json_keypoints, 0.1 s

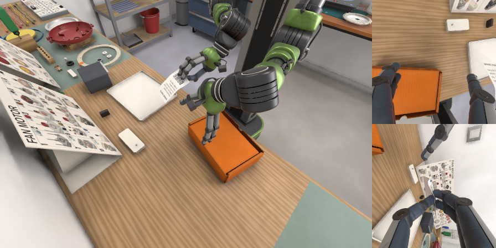R 535 101 1003, 97 -8 -24, 24 -3 97, 0, tips 0 -6 144, 12 5 147, -12 6 146. L 603 256 964, 24 -25 -94, -8 -97 24, 126, tips 0 76 146, 12 -74 146, -12 -73 147. Base. Camera 823 505 1391, -35 -48 -80, -81 59 1
{"right": {"points": [418.9, 110.8, 1031.9, 532.6, 101.2, 993.4, 537.3, 100.6, 1012.8], "thumb": [0.0, -5.6, 144.0], "index": [11.5, 5.4, 146.5], "middle": [-11.5, 6.0, 145.6]}, "left": {"points": [574.2, 285.5, 1076.6, 596.6, 184.9, 981.2, 609.0, 326.3, 946.7], "thumb": [0.0, 75.5, 145.9], "index": [11.5, -73.6, 146.5], "middle": [-11.5, -73.5, 146.7]}, "base": [0.0, 0.0, 0.000]}

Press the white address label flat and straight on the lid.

{"right": {"points": [417.9, 115.7, 1031.9, 531.6, 105.9, 993.4, 536.4, 105.4, 1012.8], "thumb": [0.0, 12.6, 133.9], "index": [11.5, -13.3, 137.2], "middle": [-11.5, -9.9, 137.6]}, "left": {"points": [573.3, 290.6, 1075.6, 595.7, 189.5, 980.7, 608.1, 330.8, 945.6], "middle": [-11.5, -73.9, 146.5]}, "base": [-6.9, 38.6, 0.000]}
